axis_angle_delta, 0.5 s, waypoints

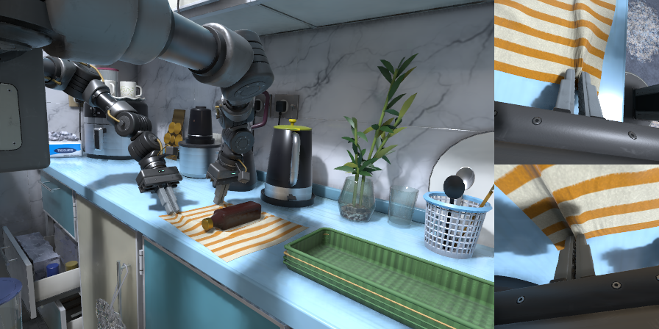R 630 46 16, 2 34 -94, -100 6 -1, 2. L 476 61 17, -5 -71 -70, -100 6 1, 7. Camera 9 -601 297, 74 65 -19, 66 -75 5

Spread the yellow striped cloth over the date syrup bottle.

right position: -0.1 -0.6 2.9; rotation: -0.61 0.79 0.00 0.1; gripper: 0.1
left position: 0.0 -1.7 2.9; rotation: 0.35 -0.44 0.82 0.2; gripper: 0.6
